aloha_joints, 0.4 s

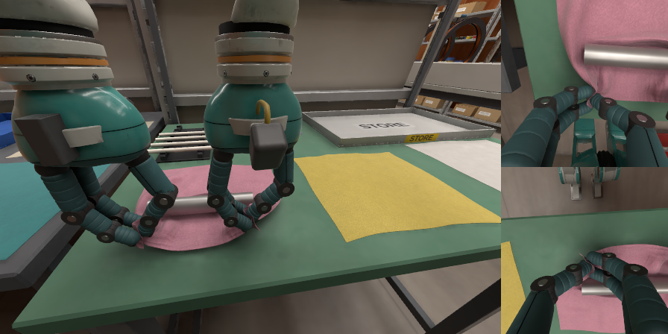R joints 96 41 -88 113 91 -74 1, 355 -41 37, -4 0 -100, 1 100 0, 0, tips 0 1 143, 12 11 146, -12 12 145. L joints 87 51 -82 118 -93 80 -5, 353 100 36, -5 1 -100, -2 -100 -1, 0, tips 0 15 143, 12 3 144, -12 4 144. Torso joints 482. Base. Head -9 31. Camera 197 -13 200, 84 -13 -52, -15 -99 0
[1.524, 0.888, -1.430, 2.067, -1.619, 1.390, -0.094, 0.00, 0.000, 0.015, 0.143, 0.012, 0.003, 0.144, -0.012, 0.004, 0.144, 1.669, 0.723, -1.544, 1.967, 1.581, -1.295, 0.014, 0.00, 0.000, 0.001, 0.143, 0.012, 0.011, 0.146, -0.012, 0.012, 0.145, 0.482, 0.000, 0.000, 0.000, -0.149, 0.549]

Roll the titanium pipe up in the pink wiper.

[1.536, 0.880, -1.405, 1.977, -1.522, 1.418, -0.188, 0.00, 0.000, -0.002, 0.136, 0.012, 0.013, 0.138, -0.012, 0.015, 0.138, 1.669, 0.719, -1.517, 1.874, 1.676, -1.331, -0.091, 0.00, 0.000, 0.016, 0.134, 0.012, -0.005, 0.139, -0.012, 0.001, 0.140, 0.482, 0.000, 0.000, 0.000, -0.149, 0.548]
